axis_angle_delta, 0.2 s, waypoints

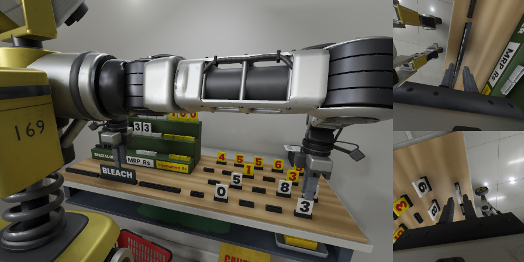R 196 -611 93, -1 0 -100, -99 17 1, 22. L 299 -10 93, 0 0 -100, 98 -18 0, 22. Base. Camera -298 -344 399, 96 10 -28, 11 -99 2

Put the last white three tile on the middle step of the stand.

right position: 0.0 0.0 -1.6
left position: 0.0 0.0 0.0
base: 0.0 0.0 0.0
